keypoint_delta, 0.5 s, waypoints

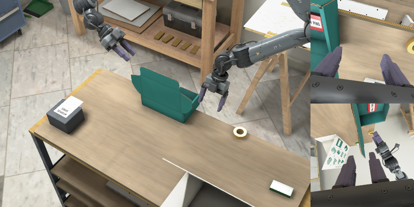R -170 1077 1326, 69 57 -45, 56 -2 83, 30. L 162 1255 1196, -26 94 -24, 82 9 -56, 82. Base. Camera 1380, -4 72 69, 100 6 0

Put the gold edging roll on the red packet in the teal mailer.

R500500500 L603550402540502524540520524 B500500500
